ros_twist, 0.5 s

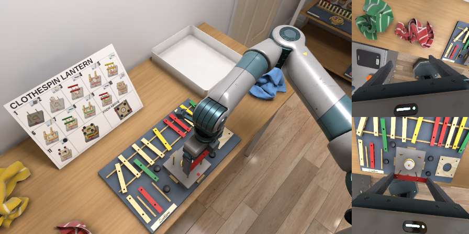R 480 -258 133, 0 0 -100, -38 -92 0, 114. L 677 244 304, 0 0 -100, 0 -100 0, 128. Base. Camera 444 99 898, 18 -52 -83, -93 -37 3

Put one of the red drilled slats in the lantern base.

right_twist: {linear: {x: 0.001, y: 0.000, z: -0.018}, angular: {x: 0.00, y: 0.00, z: -0.02}}
right_gripper: {position: 0.104}
left_twist: {linear: {x: 0.000, y: 0.000, z: 0.000}, angular: {x: 0.00, y: 0.00, z: 0.00}}
left_gripper: {position: 0.128}
cmd_vel: {linear: {x: 0.000, y: 0.000}, angular: {z: 0.000}}
